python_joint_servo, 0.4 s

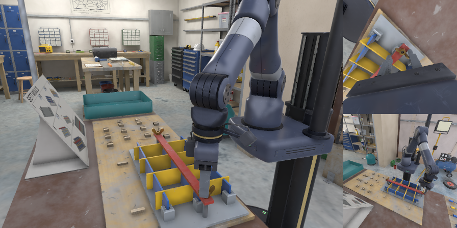R joints -40 48 73 0 59 66, 461 334 105, -1 -1 -100, 44 90 -1, 46. Torso joints 531. Base. Camera 665 751 434, -26 -91 -32, -96 28 1
arm.servo_j([-0.693, 0.844, 1.280, 0.001, 1.025, 1.149])
arm.gripper.move(0.046)
torso.move(0.531)
base.move(0.000, 0.000, 0.000)

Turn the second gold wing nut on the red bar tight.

arm.servo_j([-0.637, 0.805, 1.355, 0.000, 0.984, 0.930])
